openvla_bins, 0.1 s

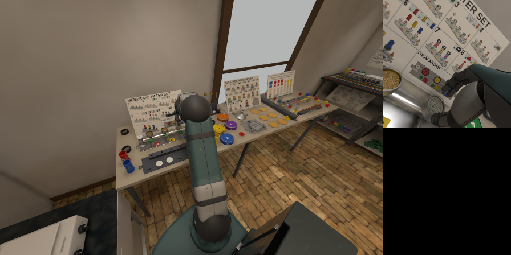R -102 -41 952, 0 75 66, -23 -64 73, 45, tips 15 17 124, 24 77 126, 7 77 125. Base. Head -38 41. Camera 709, 0 -76 -65

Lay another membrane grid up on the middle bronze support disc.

126 131 112 128 127 127 134 128 128 128 128 128 128 128 128 128 128 128 128 128 128
